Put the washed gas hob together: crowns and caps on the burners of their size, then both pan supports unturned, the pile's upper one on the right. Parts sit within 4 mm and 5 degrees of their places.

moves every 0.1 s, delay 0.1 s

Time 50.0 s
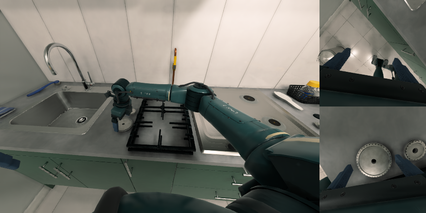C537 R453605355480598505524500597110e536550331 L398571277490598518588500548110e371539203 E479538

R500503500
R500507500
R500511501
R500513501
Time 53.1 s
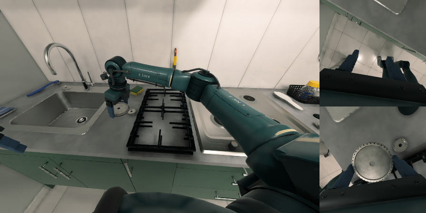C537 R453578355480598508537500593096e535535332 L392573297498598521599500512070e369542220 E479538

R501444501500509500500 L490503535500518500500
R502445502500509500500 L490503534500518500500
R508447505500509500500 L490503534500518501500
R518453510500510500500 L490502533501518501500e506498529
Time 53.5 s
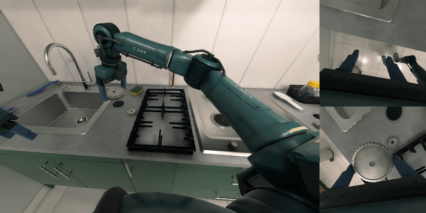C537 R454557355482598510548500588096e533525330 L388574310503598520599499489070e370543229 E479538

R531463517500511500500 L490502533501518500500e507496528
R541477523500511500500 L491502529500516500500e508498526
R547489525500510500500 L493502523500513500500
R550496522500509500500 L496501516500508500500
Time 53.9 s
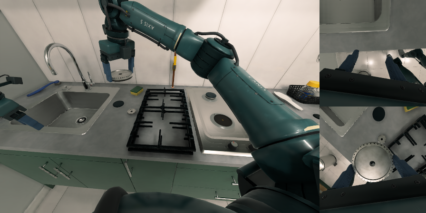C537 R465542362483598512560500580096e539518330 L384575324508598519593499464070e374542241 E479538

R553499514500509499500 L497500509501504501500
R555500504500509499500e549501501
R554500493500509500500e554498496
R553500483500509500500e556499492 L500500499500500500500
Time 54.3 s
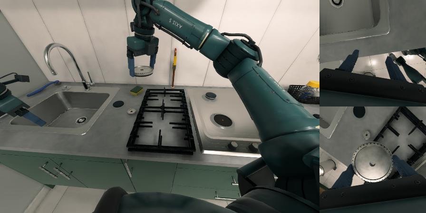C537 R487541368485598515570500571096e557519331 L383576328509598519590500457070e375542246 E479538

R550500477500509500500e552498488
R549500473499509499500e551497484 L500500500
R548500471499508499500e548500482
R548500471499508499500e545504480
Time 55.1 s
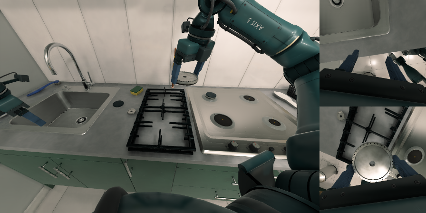C537 R531540346489598518587500549096e603522314 L383575328509598519590500457070e375542246 E479538

R543515475499509499500
R536528479499510500500
R526542485499511500500
R514550492500510500500
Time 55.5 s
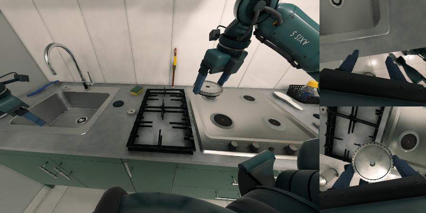C537 R547547337492598519592500539096e614528305 L383575328509598519590500457070e375542246 E479538

R505551497500509500500
R501548500500508500500
R500539500500506500500
R500526500500503500500
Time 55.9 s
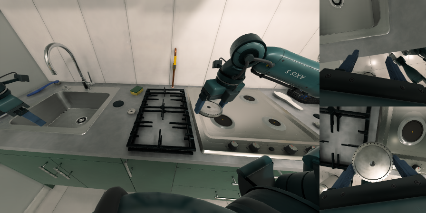C537 R551570335495598520597500524096e621536296 L383575328509598519590500457070e375542246 E479538

R500513500500502500500
R500505499
hold
hold
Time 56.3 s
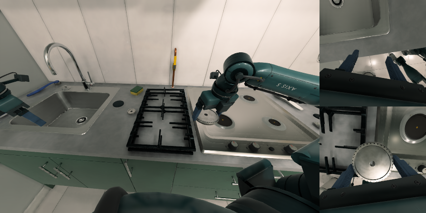C537 R551576334496598520598500522096e621537296 L383575328509598519590500457070e375542246 E479538

hold
B500499496
B499496485
B498491470
B497485454
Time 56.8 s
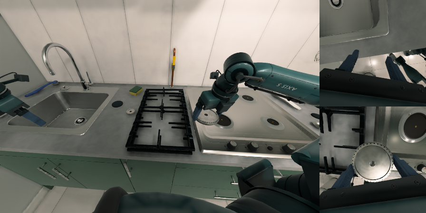C537 R551575334496598520598500522096e623537294 L383576328509598519590500457070e377542248 E479538

B496481442
B495479432
B495478429
B495478428
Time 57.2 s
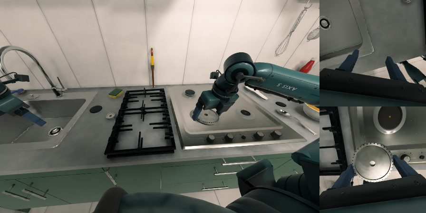C537 R551575334495598520598500522096e621537295 L383575328509598519590500457070e375542246 E479538

B495479432
B496481440
B497485452
B498490468
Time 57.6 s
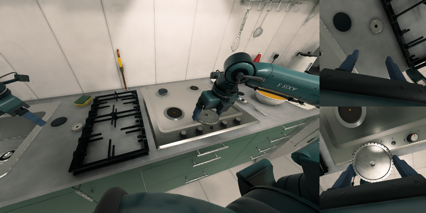C537 R551575334495598520598500522096e621537295 L383575328509598519590500457070e375542246 E479538

R498499500 B499495483
hold
hold
hold
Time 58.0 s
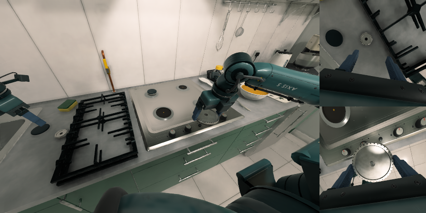C537 R551575334495598520598500522096e621537296 L383575328508598519590500457070e375542246 E479538

hold
hold
E504500
E523500
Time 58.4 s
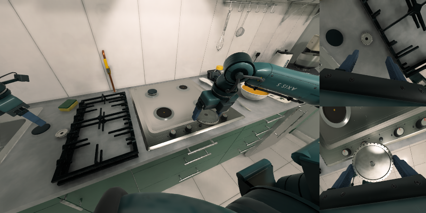C537 R551575334495598520598500522096e621537296 L383575328509598519590500457070e375542246 E479538

E552500
E576500
E584500
E567500
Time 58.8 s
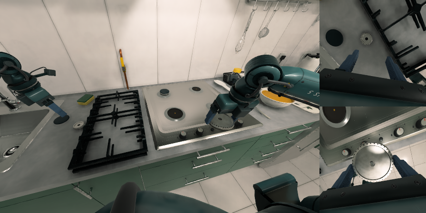C537 R567575325499598521600500506096e630537276 L400575347512598517582500443070e379542266 E489538

hold
hold
hold
hold
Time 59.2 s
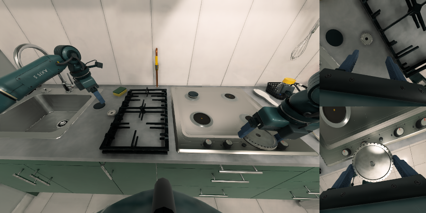C537 R586575308503598520599500483096e637537246 L429575367515598514567500426070e390542293 E502538

hold
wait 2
L500501506500501500500
L501504513500503500500
L501512522500505500500
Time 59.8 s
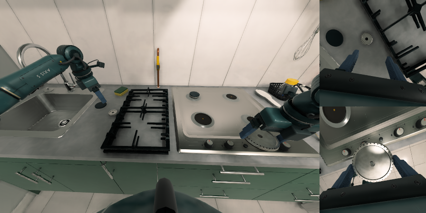C537 R587575308504598520598500482096e637537245 L429576369515598514566500425070e392542296 E502538

L501522528500508500500
L501536523500510500500
L501547514500510500500
L500550506500509500500
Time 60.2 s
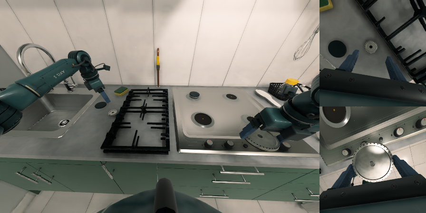C537 R587575308504598520598500482096e637537245 L430584378517598512558500418070e398544301 E502538

L500544502500508500500
L500532500500506500500
L500519499501503500500
L500509499
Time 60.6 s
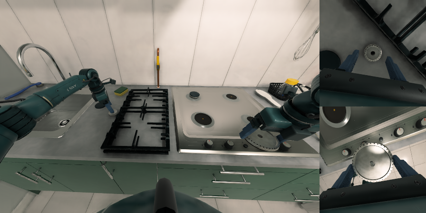C537 R587575308504598520598500482096e637537245 L430602379518598509548499412070e401552301 E502538

hold
hold
hold
L500503500
L500507500
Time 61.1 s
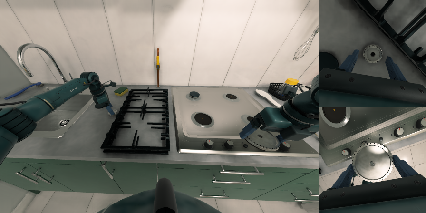C537 R587575308504598520598500482096e637537245 L430605379518598510547500412070e400553301 E502538

L500511500
L500513500
L500512500
L500509500
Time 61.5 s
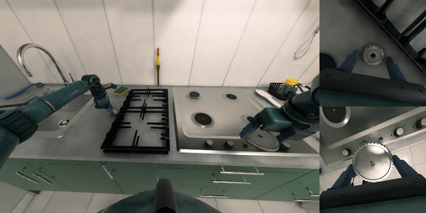C537 R587575308504598520598500482096e637537245 L430609379518598510547500412070e401554301 E502538

hold
L500502500
hold
hold
L500501500500501500460
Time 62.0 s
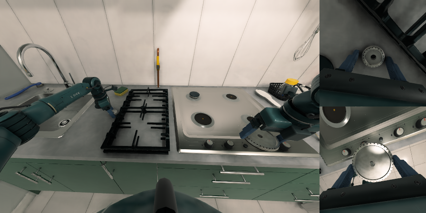C537 R587575308504598520598500482096e637537245 L430611379519598510547500412070e401555301 E502538

L500501500500501500460
L500501500500500500460
L500501501500499500460
L500501501500500500460
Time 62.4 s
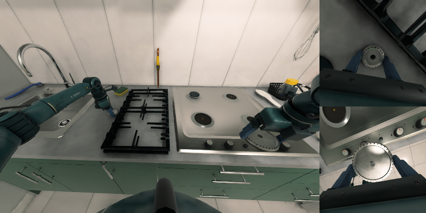C537 R587575308504598520598500482096e637537245 L430611379519598510547500412052e401555301 E502538

L500501500500500501490
R500501503 L500497500500500500490
R501504508500499500500 L500491500500500500490
R502509517500498500500 L494483498
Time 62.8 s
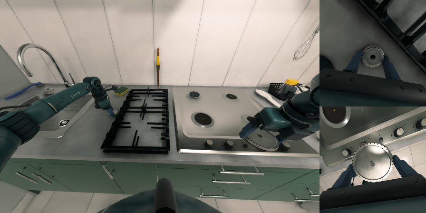C537 R587576309504598520598500482096e637537245 L430610379519598509547500412052e401555301 E502538

R503514528500497500500 L485475492
R504519537500496500500 L473473486
R504522544501496500500 L463477479
R505523548501496500500 L463482474500498499500
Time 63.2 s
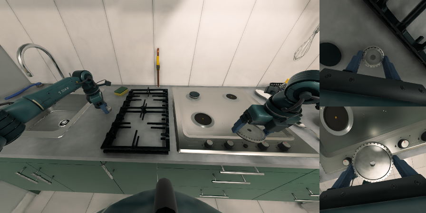C537 R588582321502598520599500487096e635537252 L422601375518598510547500412052e396552298 E502538

R505523548501495500500 L472484471500493500500
R506523547501495500500 L485486470499488500500
R505521543501496500500e488503529 L496488471499484500500
R504515534501497500500e490501523 L503489471500482500500
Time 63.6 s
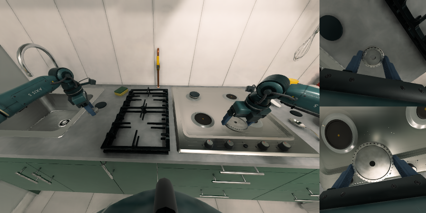C537 R591594343501598520600500494096e630540268 L413594361516598513560500420052e382549283 E502538

R502509523501498500500 L506490471500482500500
R501504513 L507489471500482499500
R501501505 L508488471500481499500
L508488470500481500500
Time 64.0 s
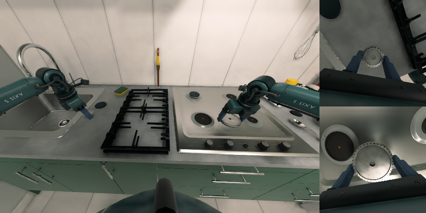C537 R592596349501598521600500496096e628540272 L415589349513598517579500439052e376546272 E502538

L508489471500482500500
L507489471500482500500
L507489471500481500500
L507488471500481499500
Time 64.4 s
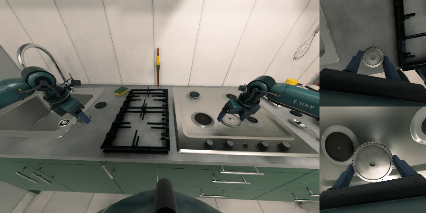C537 R592596349501598521600500496096e628540272 L418585338508598520591501459052e373544266 E502538

R500500500 L508488470500481499500
L507488470499481500500
L507488470499481500500
L507489472500482500500
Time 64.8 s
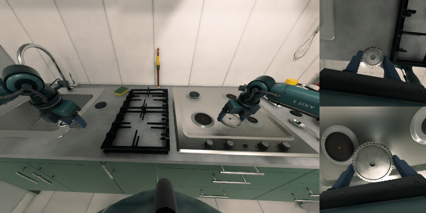C537 R592596349501598521600500496096e628540272 L421580325503598521599500486052e370542260 E502538

L507490473500484500500
L505492479500487500500
L503494485500491500500
L502497492499495499500
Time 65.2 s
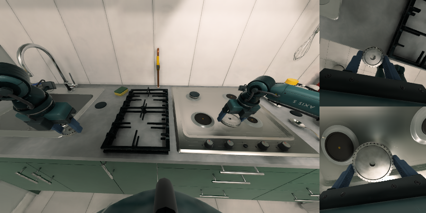C537 R592596349501598521600500496096e628540272 L423576315498598521600500508052e369540255 E502538

hold
L500500500500500500500
hold
hold
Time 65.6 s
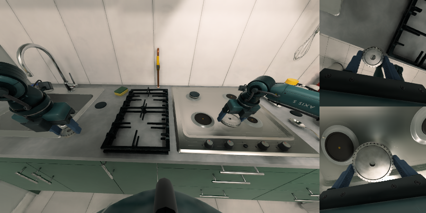C537 R592596349501598521600500496096e628540272 L424575314498598521599500510052e369540255 E502538

R495501503
R488503507
R476506514
R466508520
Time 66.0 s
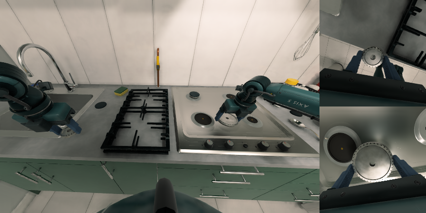C537 R589597351501598521600500496096e626541274 L424575314498598521599500510052e369540255 E502538

R459510525
R459511525
R465511521
R475511515
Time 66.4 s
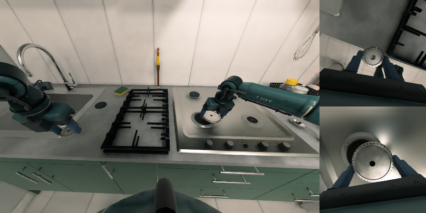C537 R572602361501598520600500496096e616543288 L424576314498598521599500510052e369540255 E502538

R487511508
R494512503
R498511501
R499510500
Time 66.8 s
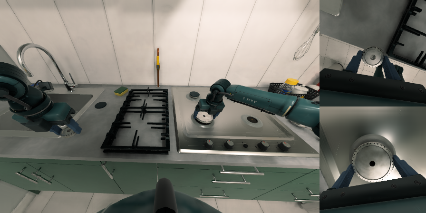C537 R567607365501598521600500496096e610546293 L424576314498598521599500510052e369540255 E502538

R500506500
hold
hold
R501503500500499500513
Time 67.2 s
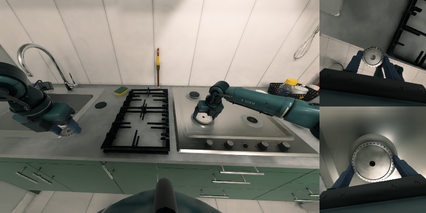C537 R567608365501598521600500496096e610546293 L424576314498598521599500510052e369540255 E502538

hold
hold
R500501500
R500499500 L500499501
